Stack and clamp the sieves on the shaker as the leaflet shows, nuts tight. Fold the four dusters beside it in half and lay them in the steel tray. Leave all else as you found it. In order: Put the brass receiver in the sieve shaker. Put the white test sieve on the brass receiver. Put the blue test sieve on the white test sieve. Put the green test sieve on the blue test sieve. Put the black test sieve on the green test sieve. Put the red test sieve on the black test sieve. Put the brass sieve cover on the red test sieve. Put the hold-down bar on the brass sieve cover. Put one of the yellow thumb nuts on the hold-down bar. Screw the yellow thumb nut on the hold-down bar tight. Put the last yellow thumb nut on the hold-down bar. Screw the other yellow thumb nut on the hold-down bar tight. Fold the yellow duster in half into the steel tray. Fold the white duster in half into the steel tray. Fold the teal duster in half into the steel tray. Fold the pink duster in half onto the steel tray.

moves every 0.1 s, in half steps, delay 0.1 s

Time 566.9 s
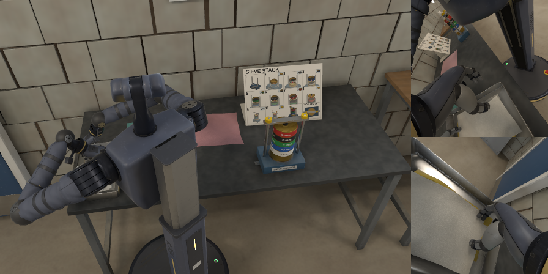C544 R352822559517598503403517486059t515510624i523584625m506584625r490540566l479539559e441753590 L380793510502600500401502486060t515491624i524416626m506416625r490460566l479461559e326773442

R504486504500506503500m500495500
R507488507500512503500t501506500
R505494509501518504500t500501500i500499500
R504498507500522506500t501506500i500496500m500497500r500500499
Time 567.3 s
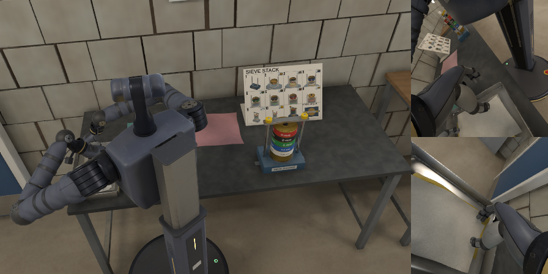C544 R353819560516599502402516492047t515517624i523579625m506579625r490540566l479539559e443752591 L380793510502600501401502486060t515491624i524416626m506416625r490460566l479461559e326773442

R507502507500524506500t500498500i500499500m500499500r499500500
R508502509501524507500m500501500r500500501
R508504509501524507500m500501500r500500501
R508504509501524504500m500501500e511506503
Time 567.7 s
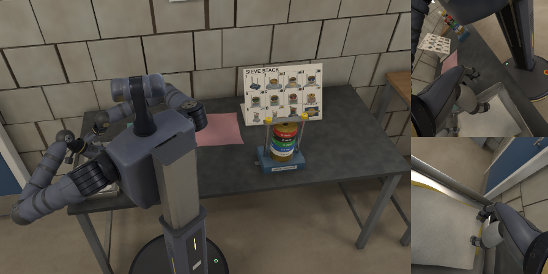C544 R354819562511599499401511511046t515516624i523578626m506578625r490540566l479539559e447754592 L380793510502600501401502486060t515491624i524416626m506416625r490460566l479461559e326773442

R508504509501524504500e508502503
R508502509501524507500e513510502
R508502509503520506500
R507502507501518504500
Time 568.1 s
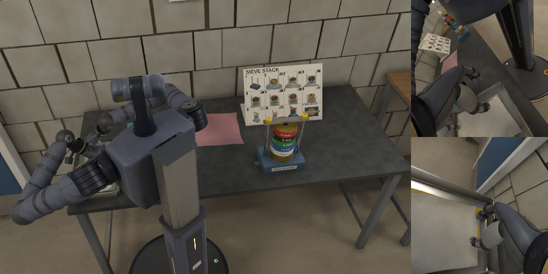C544 R356820564507600499404507527047t515515624i523578625m506578625r490540567l479539559e448755592 L380793510502600500401502486060t515491624i524416626m506416625r490460566l479461559e326773442

R504504504500514503500
R503502503500510503500
hold
hold
